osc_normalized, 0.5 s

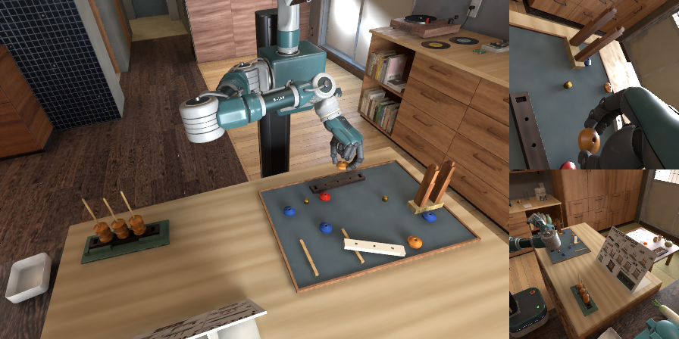R 435 13 921, 13 -15 -98, 80 59 1, 27, tips 15 25 124, 24 67 125, 6 68 125, -10 42 58, -21 41 53. Base. Camera 980 -398 1444, -74 20 -64, 30 95 -6

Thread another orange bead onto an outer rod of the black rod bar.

[-0.060, -0.728, 0.205, 0.008, -0.003, -0.198, 0.74, 0.005, -0.014, 0.004, 0.000, 0.000, 0.000, 0.004, 0.007, 0.002, 0.000, -0.008, 0.016, -0.005, -0.002, 0.009, 0.000, 0.000, 0.000]
